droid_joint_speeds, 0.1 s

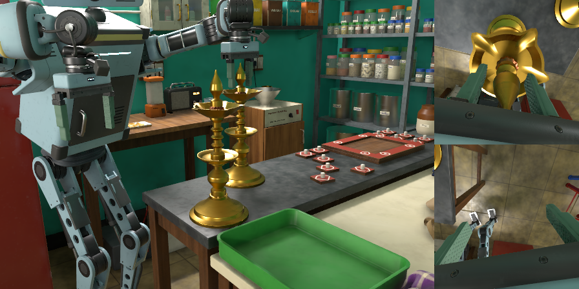R joints -45 115 71 99 101 -92 33, 476 -398 265, 0 0 -100, 0 -100 0, 110. L joints 124 17 -91 67 -79 98 -150, 576 102 314, 0 0 -100, -37 -93 0, 56. Torso joints 458. Base. Camera 1151 -949 449, -51 82 -26, 85 53 -2

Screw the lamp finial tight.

[0.01, -0.01, 0.00, 0.01, 0.00, 0.00, 0.01, 0.00, 0.00, 0.01, 0.00, 0.02, 0.00, 0.00, 0.01, 0.49, 0.000, 0.000, 0.000, 0.00]
